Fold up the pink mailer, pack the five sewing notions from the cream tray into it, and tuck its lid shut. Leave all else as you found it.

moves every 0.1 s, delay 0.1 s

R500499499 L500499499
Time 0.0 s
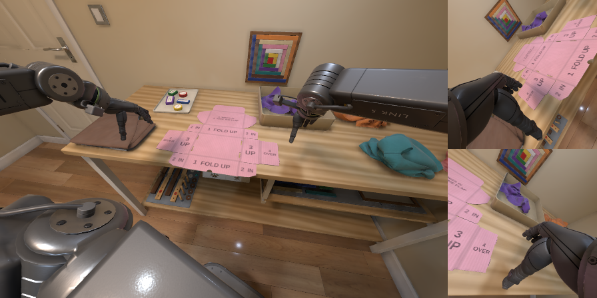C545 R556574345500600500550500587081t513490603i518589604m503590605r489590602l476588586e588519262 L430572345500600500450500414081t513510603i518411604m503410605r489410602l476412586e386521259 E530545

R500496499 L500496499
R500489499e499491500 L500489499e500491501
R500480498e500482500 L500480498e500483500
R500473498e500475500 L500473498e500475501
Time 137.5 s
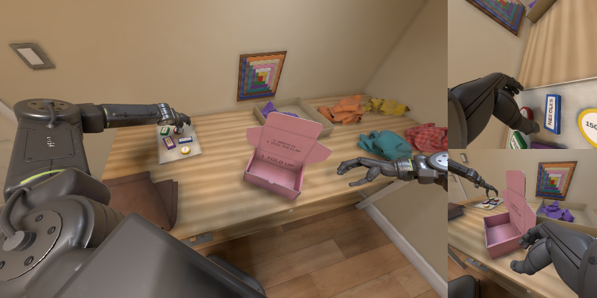C548 R601608315440577479467500594034t513516604i518563605m503563605r489563602l477565592e621565231 L442626402478596519451506413070t512502604i517420605m503420605r490419602l477421590e405552317 E527548

L455508537498495507500e525513518
L472505523499497505500e519510513
hold
L497499502
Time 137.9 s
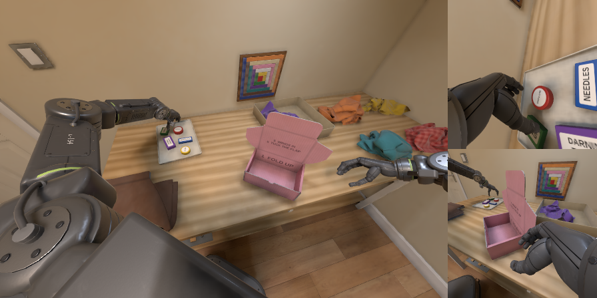C548 R601608315440577479467500594034t513516604i518563605m503563605r489563602l477565592e620565231 L428629413470594515455500411070t512502604i517420605m503420605r490419602l477421590e411555321 E527548

hold
hold
hold
hold
L501499498
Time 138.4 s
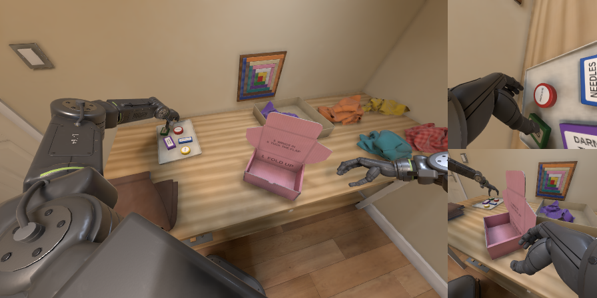C548 R601608315440577479467500594034t513516604i518563605m503563605r489563602l477565592e620565231 L427629414470594515455500411070t512502604i517420605m503420605r490419602l477421590e411555321 E527548

R500500498 L502499497
hold
hold
hold
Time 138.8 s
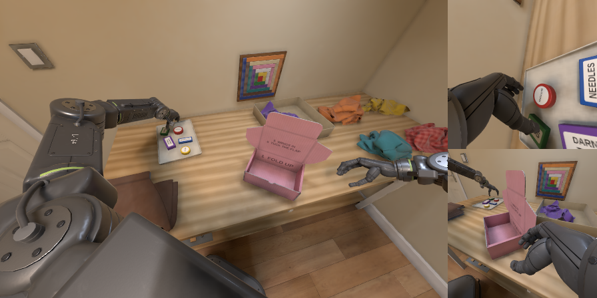C548 R601608315440577479467500594034t513516604i518563605m503563605r489563602l477565592e620565231 L428629413470594515455500411070t512502604i517420605m503420605r490419602l477421590e411555321 E527548

hold
Li500499500
Lt500502500i501497500m501498500r500505500
Lt500505500i502494500m501495500r500524495l501511503
Lt500507499i502493499m502493500r501542477l504535497
Lt500506499i502495499m502493500r502539461l506547476
Lm501495500r502523463l504533461
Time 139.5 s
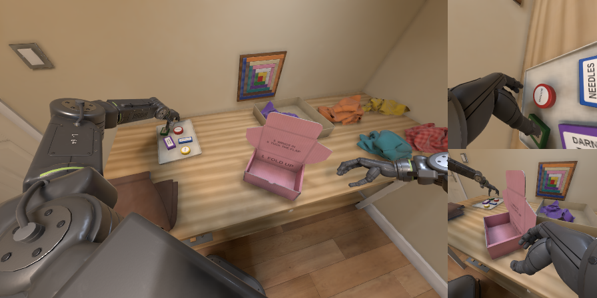C548 R601608315440577479467500594034t513516604i518563605m503563605r489563602l477565592e620565231 L428629413470594515455500411081t512508604i519413605m504414605r490453589l479444591e411555321 E527548

Ll502512465
Lr500501493l500500484
Lr500500498l500499494
Lr500500498l500500498
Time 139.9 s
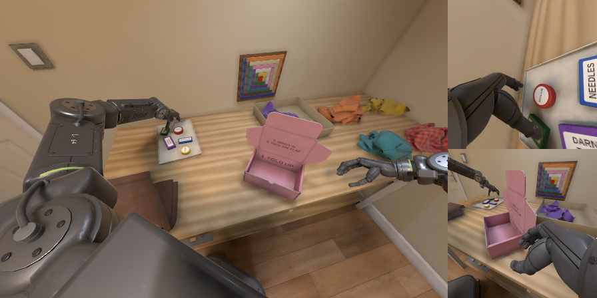C548 R601608315440577479467500594034t513516604i518563605m503563605r489563602l477565592e620565231 L428629413470594515455500411081t512510603i520412605m505411605r491467559l482467552e411555321 E527548

hold
Lr500500498l500500499
Lr500500498
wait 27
L505506501t500497501i500501500m500501500
L510514504t500490501i500505500m500505500
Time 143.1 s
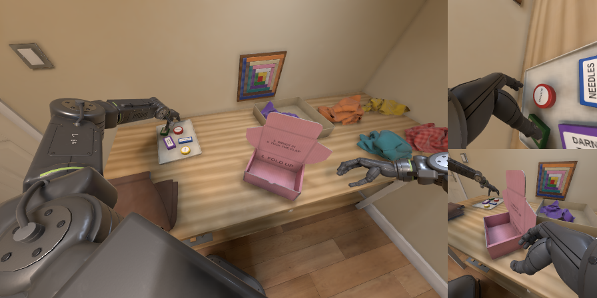C548 R601608315440577479467500594034t513516604i518563605m503563605r489563602l477565592e621565231 L428630413470594515455500411081t512510603i520413605m505411605r492467556l482467550e412556321 E527548

L515523506i500504500
L515527506i500501499m500505500
L511525503t500495500i500498499m500505500
L506519501t500494500i500497498m500505500
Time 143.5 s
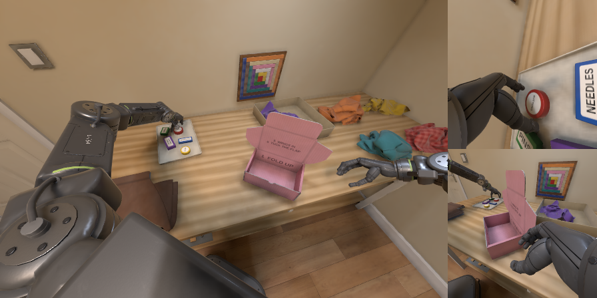C548 R601608315440577479467500594034t513516604i518563605m503563605r489563602l477565592e620565231 L433638416470594515455500411069t512500604i520420607m505417605r492467556l482467550e418560325 E527548

L501511499t500493500i500494498m500505500
Lt500494500i500492498m500505500
Lt500494500m500505500
Lt500495500m500505500
